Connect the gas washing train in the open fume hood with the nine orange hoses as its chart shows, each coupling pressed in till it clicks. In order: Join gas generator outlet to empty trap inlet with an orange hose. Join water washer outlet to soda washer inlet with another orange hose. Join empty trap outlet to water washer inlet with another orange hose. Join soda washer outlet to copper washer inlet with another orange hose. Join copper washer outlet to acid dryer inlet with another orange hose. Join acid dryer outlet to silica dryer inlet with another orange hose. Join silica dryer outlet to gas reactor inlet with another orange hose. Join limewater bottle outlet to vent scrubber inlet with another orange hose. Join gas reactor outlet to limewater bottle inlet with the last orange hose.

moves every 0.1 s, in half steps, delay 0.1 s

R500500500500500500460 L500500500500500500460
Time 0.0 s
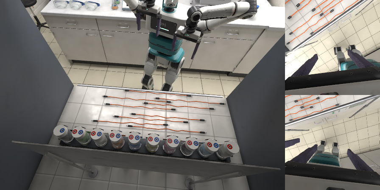C556 R513651478500600500413500549128e459598528 L571670446500600500413500549128e645602459

R504498501503502497460 L502500501503496500460
R510496500504504493460 L507500504504488498460
R518494497506510484500 L513500506507478498500
R528490497510516475500 L519498508511466499500
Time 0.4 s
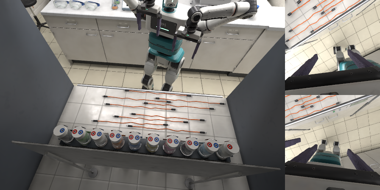C556 R515651478504600502414503552128e459599528 L572670447501600502410500544120e645602460

R534484497517520467500 L523496514515456497460
R536478494521522463500 L524496518518450497460
R536474491522524461460 L523496522523448498460
R535470490525524461460e485522487 L519494524525446498473
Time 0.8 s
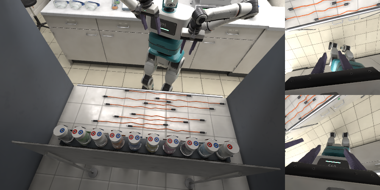C556 R522647477530595512426515565090e456603525 L577669450499599514401497511038e649604461

R531468487525524461460 L514492527527448499500
R526466485526524462460 L509490530530448499500
R518462481526524462460 L502488533531450500500
R514460477528522460460 L496484533534454502500
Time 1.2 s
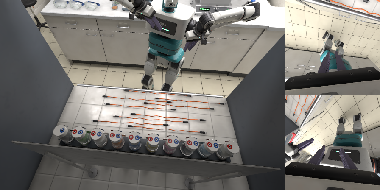C556 R528639474558579521445520581051e452608521 L580667456490594533404500470022e655608463

R508460475528522460500 L489480535539456503500
R503460471529522462500e478534492 L482476534540458505500
R498460467531522463500e481532495 L475468534542462509500e525528505
R494460464529522465500 L470460533544464513500e526534503
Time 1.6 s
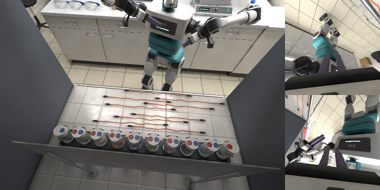C556 R530630468582553523465514593022e447616519 L577663463472580553419510442022e661614464

R486462460529522465500 L467452527547468515500
R482462456531522463500 L462446523549470520500
R476464451531524463500 L460438517549474522500
R471468450532524464500 L463428511548476524500
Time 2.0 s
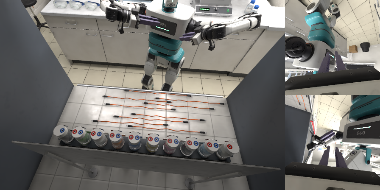C556 R526622459596524517483498599022e443624517 L569652469449553567433524430022e666623464

R465472448531522466500 L466422500549478525500e519550493
R462474443531522466500 L468418492549480525500
R457478439532522464500e485532506 L470414483550482528500
R452484439534524466500 L476410475550482528500
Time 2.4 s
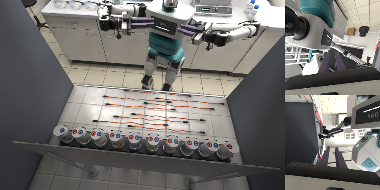C556 R519616447600496502497477597022e439633517 L562634469431516571438538431022e670633462

R449490437532524467500 L482410465551482526500
R444494436532524467500 L486412454552484525500e505552488
R441500433532524467500 L488416443554486526500e500542487
R438508433534526468500 L490422434553488523500
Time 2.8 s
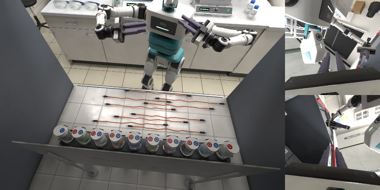C556 R507614433594473481504453588022e435640519 L558615460424476560437551441022e672646459

R438516433536526470500 L490430427556488520500e489550478
R437520435534524471500 L488440420557490516500e488562474
R436528434534526471500 L482452415558492512500e479576469
R434536435536526472500e489518519 L479462410559494510500e468574466
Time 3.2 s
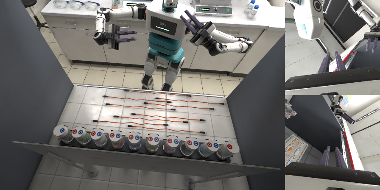C556 R493617418581461456506431572022e432646522 L556600444426444537433563460022e670658454

R435546441537526474500e489514519 L469478409560496506500e464564468
R437552445539526475500 L458492413560498500500
R438560449539526475500 L444510420558502493500
R440566453539526475500 L431526430557504488500
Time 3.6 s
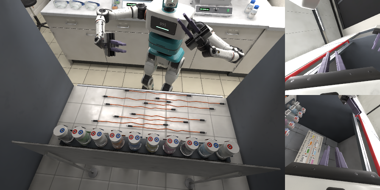C556 R479628405562463430502412548022e430650526 L548596425427433508432573491022e662672447

R442574460539524478500 L418542442556506479500
R449580468541524479500 L407558459553510474500
R454586475542524480500 L400572477548510467500
R458588481544524482500 L395584491545510462500
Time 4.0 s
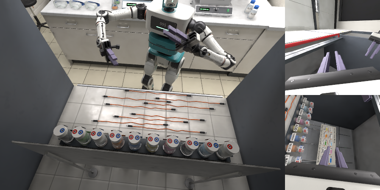C556 R467645397542479412492402520022e428655530 L529607414417446488445579527022e650681439

R461592491545524483500 L401594506539512457500
R467596502544522485500 L409602518534512453500e457482470
R475598511546520486500e496530515 L422610529531510450500e458484473
R481598520547520487500e498526512 L433618538526508446500e455478473
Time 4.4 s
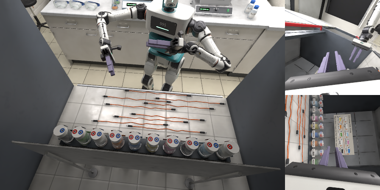C556 R459665396525505403480403489022e427659534 L508627416403480485475581554022e639680432

R487596531549520488500 L448622540520506444500
R491592542547520490500 L465624539517506444500
R498588553549518491500 L485626534514502442500
R503584562549518494500 L504628529511500439500
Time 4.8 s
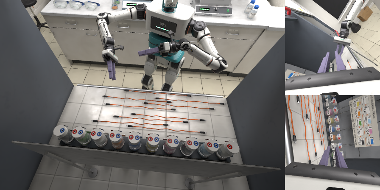C556 R457686404513538408468414460022e426663537 L498654425403522490510574567022e630676426

R506576575549516497500 L523622522509498440500
R508570584551516498500 L541614513506496440500
R510558594552516499500 L557604503503492440500
R513548604553514502500 L575596494501488439500
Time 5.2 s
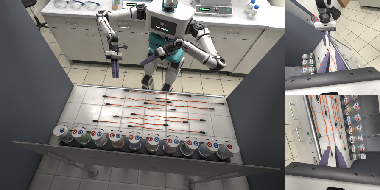C556 R458702421504569427459435436022e426659538 L504680429423563490539559571022e624671423

R511536613552512506500e503462497 L590584486499486439500
R508522619552512509500 L599570481497484441500
R505506619549514512500 L610554474498480443500
R503492619547512515500 L621540470495478444500
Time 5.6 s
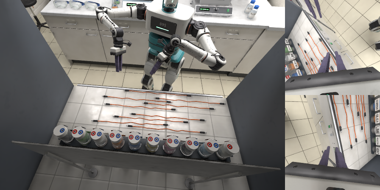C556 R460708445493590458454460421022e426652538 L524697426458589483552539576022e620665422

R496482611543510517500 L619526469494478448500e508454499
R493474596536508517500e505476491 L611512473494478454500e516436503
R494476573527506515500e508470491 L588502479497482463500e515438504
R496482549519504511500 L560500487498488475500e509452505
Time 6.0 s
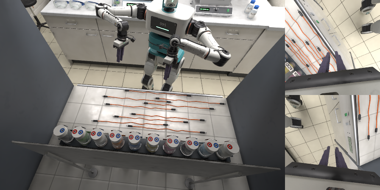C556 R459704468480597485452477415022e427646537 L549702420496597475551523583022e623655422

R498488524511502506500 L535498492499492486500e505470504
Le502490501
R499500502502500501500 L501500498
R500500500
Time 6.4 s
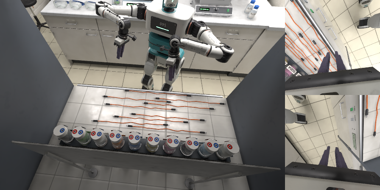C556 R459702473476597491452480415022e428642537 L555702419506597475548520585022e624648423

hold
B504500499
B513500495
B525500491
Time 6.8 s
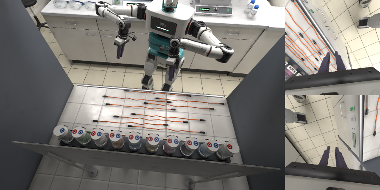C556 R458702473475596491452480415022e427642536 L554702418505597475549520585022e624649422

B538500487
B548499483
B556499480
L497502500 B561499478
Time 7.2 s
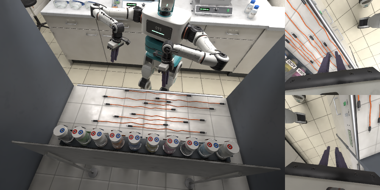C556 R447702462475596493448480417022e420642528 L540702403504597474552520583022e612649407

B563499477
B562498478
B558498479
B552499481
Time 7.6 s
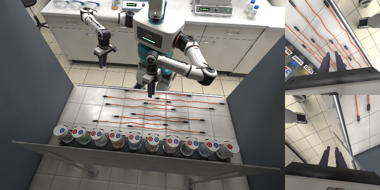C556 R427702446474597494442480421022e405642514 L516702381503597474558519579022e588649380

L502498501 B544500484
B534500488
R502498501 B521500492
B509500497
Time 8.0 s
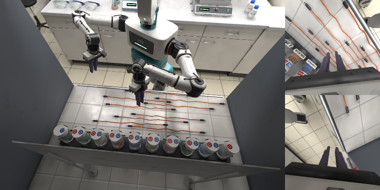C556 R414702437474597496439480423022e394642505 L500702368502597475562519576022e570649362

L503498503 B501500505
B499500517
B500500530
R500500497 L501502498 B501500541
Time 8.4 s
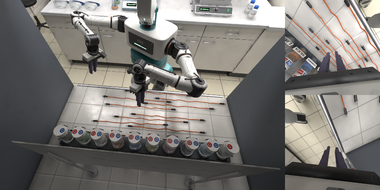C556 R415702433474597495441480422022e392642501 L503702367502597474559520578022e571649361

B501500552
R501500498 L503500500 B501500561
B501500568
R501500498 B501500572
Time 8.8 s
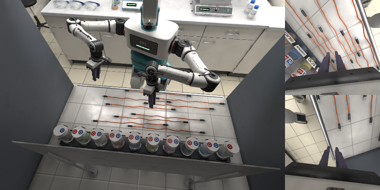C556 R425702415476597491455480413022e391642481 L523702365506597475545520587022e589649370

B501500575
B501500575
B501500573
B501500570
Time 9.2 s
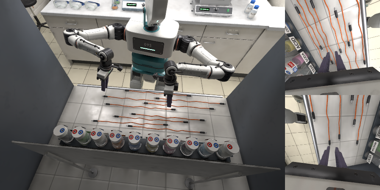C556 R443702394478597486476480405022e395642451 L550702367512597477524520595022e613649387

B500500564
B500500555
B500500545
B501500534
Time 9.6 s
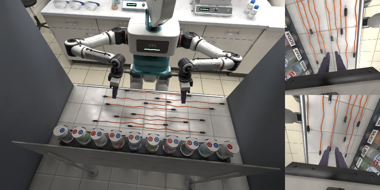C556 R461702381481597482494480402022e404642426 L571702374516597480506520598022e630649407

R499500502 L498500499 B500500522
B500500510
R496500502 L497498500
R497500500
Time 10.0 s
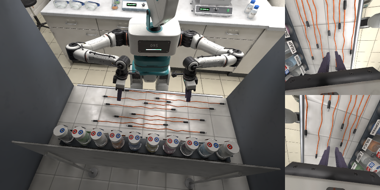C556 R467702378482596481499480402022e409642418 L577702377517597481501520598022e636649415

hold
hold
R505504512503500500500 L504504508503500500500
R514512527507502501500 L506512521506502499500e508492509
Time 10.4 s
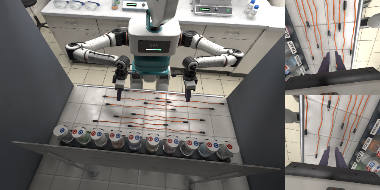C556 R467702378482597481499480402022e408642418 L577702377517597481501519598022e635649414

R524522549513504500500 L512522536513504500500e517490517
R535530568517504498500 L519528549518506500500e520500519
R540536580520504498500 L521536559520506498500
R544540585521504499500 L522540565523506498500
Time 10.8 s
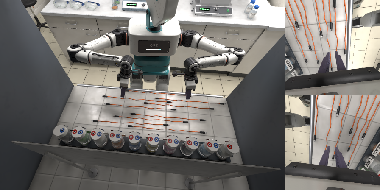C556 R473707390483598491497490401022e411643415 L580707386517598490504509599022e638648417

R543540583521506499500 L521540562521506499500
R538536573521506499500 L521538553518504500500
R528528554517504498500 L514528540514504499500
R516518534510502498500 L508516525510502498500
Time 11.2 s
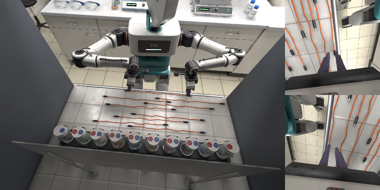C556 R481716407482598506493505400022e418647409 L584716398518598504508495600022e643652421

R507508516 L504506511506500499500
hold
hold
R500500500 L500500500
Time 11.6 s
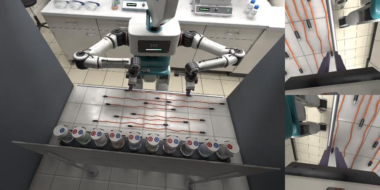C556 R483717410483598509492508401022e419649408 L585717401518598507509491599022e643653422

L500502500
R494508501 L503508500
R489516501e492502506 L507516498
R480526502502502501500 L510526498
R477530502 L513532497
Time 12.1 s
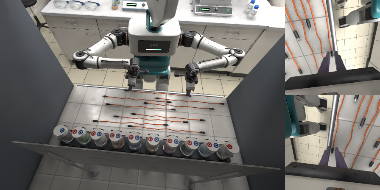C556 R482719410483598509492508401022e418649409 L586719400518598507509491599022e644654423

R480532502500502500500 L513530497
R486528501 L510526500
R490522502 L507522501
R494514501 L506516499
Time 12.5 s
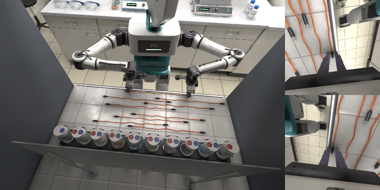C556 R478726411483598510491509401022e414653411 L588725400518598507509491599022e645657425

hold
hold
L501502498500498500500
R500502500500500500478 L501502498500498500478
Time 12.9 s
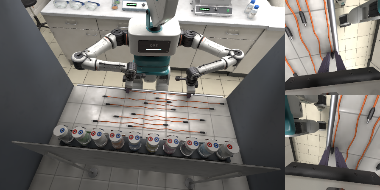C556 R477727411483598510491508401022e414654411 L589727400518598507509491599022e646658425

hold
hold
L502502501
hold
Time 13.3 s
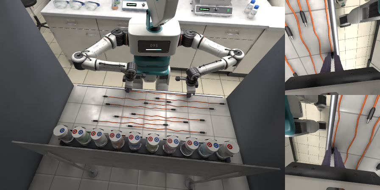C556 R477727411483598510491508401011e414654411 L589727400518598507508491599012e646658425

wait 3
R500492500498502499500 L500494500499498502500
R501482498498502496500 L498484499496496502500
R508468494495504493500 L497468495493494505500
R513460487492506491500 L499458489491490508500
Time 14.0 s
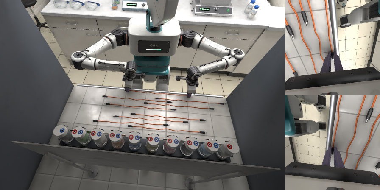C556 R477726411485598509490508401011e413653412 L589726400517598506507493600012e646657426

R523458475490510487500 L508458475487486513500
R532462461488512483500 L513462462483482517500
R538466448485512480500 L521468450482480519500
R543472439484514479500 L526472441479478519500
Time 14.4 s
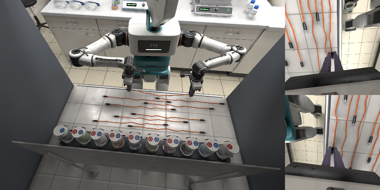C556 R482717405495600503484502401011e411650414 L590717395508600497497503600012e651655433

R547474437482514478500e499494502 L527474439478478521500
R547474437482514478500e499492502 L528474438478478521500
R544474438482514478500 L528474438478476521500
R545472436484514476500 L528474438478476521500
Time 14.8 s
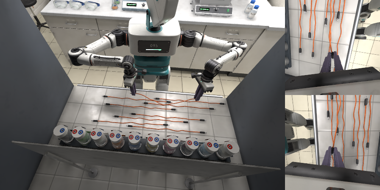C556 R491711392510599490473493404011e411648414 L596711382494598482479516596012e655655443

R545472436484514476500 L530472439478478521500
R544472438482514478500 L530472439479478519500
R542472436482514478500 L528472438478478521500
R542472436482514478500 L528470438478476521500
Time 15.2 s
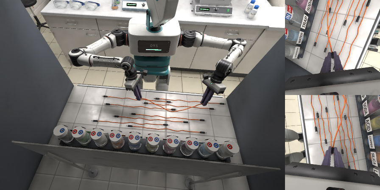C556 R501705378525594476461487409011e412649413 L603705368484592465459526587012e658656451

R542472436482514478500 L527470439478476521500
R541470438482514478500e509504492 L521472440479478519500
R538470438482514478500e512500492 L513470441478478521500
R538472438482514478500 L507470441476476519500
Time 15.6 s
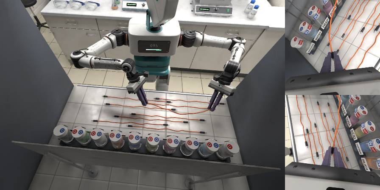C556 R510699364537585461449483415011e414651411 L608698355478582448441531574012e659656455

R537472437482514478500 L504472441476476519500
R537470437482514478500 L504470441478478521500
R537470437482514478500 L504470441478478521500e498498493
R535470438484516479500 L506470443479478519500e498498490
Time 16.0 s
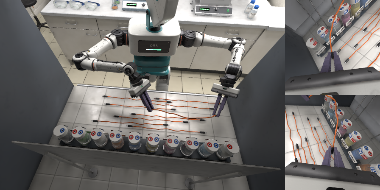C556 R519692350545572447438483424011e418653409 L610692341477569431424532557012e659657454

R537470440484514479500 L505470444479476519500e496500486
R540472439482514478500 L506472445479476519500e496504483
R550472440482514478500 L505472447479478519500e495504481
R563474443485512480500 L505474450480480517500
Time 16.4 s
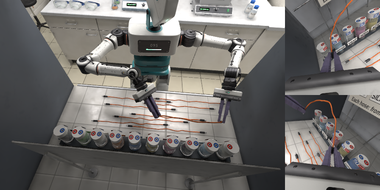C556 R527686337549557434427485433011e423656405 L611686329482554418411527537012e658657451

R576474446487512481500 L507476454482482516500
R585476448486512483500 L506478455483482517500
R589478449486512483500 L504478457483482517500
R590478447486512483500e595520480 L504478457482482516500
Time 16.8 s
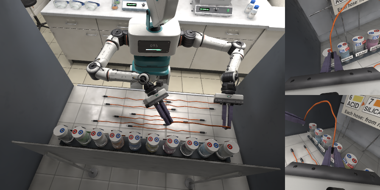C556 R543680324549543424420489441011e439662398 L612680319488540409404519521012e656658446

R589480449486510483500e601516485 L506478458483484514500
R586482452486510483500e599520494 L506480458483484514500
R575490453487510484500 L505490460486484514500
R560500456489510485500 L506500461487484513500
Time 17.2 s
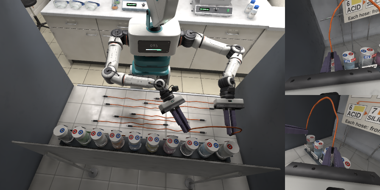C556 R562676313547529417414495449011e460666395 L613676309496527404401509507012e654662439

R539510462492508488500 L505512463490488510500
R524518471494506492500 L503520468491492508500
R512518479494504495500 L501516477493494505500
R507512488 L501512486496496502500
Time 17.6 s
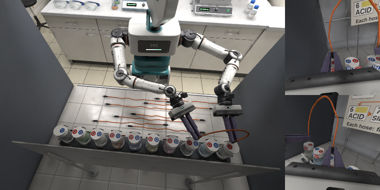C556 R572678305544520413411499455011e475671397 L614678301503519402400502498012e650667433

R502506494498500499500 L502504494499498502500
hold
hold
hold
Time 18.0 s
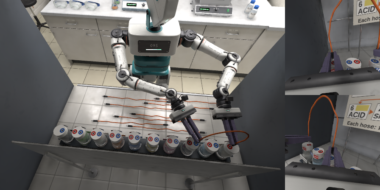C556 R573680303544517412411499455011e477673397 L615679299504517402400500495012e648669431

R500506500 L498506499
R500512500 L498512499
R500518500 L498518499
R500522500 L500522500
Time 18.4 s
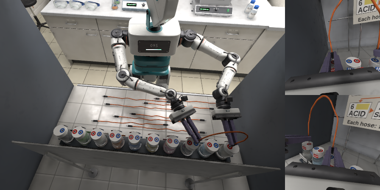C556 R573681303544518412411500455011e477674398 L614681299504518402400500496012e648670431

R500526500 L500522500e498504499
R500528500503500500500 L500524500e498504499
R500534497 L498530499504500501500e498504499
R501540498506500502500 L498536499
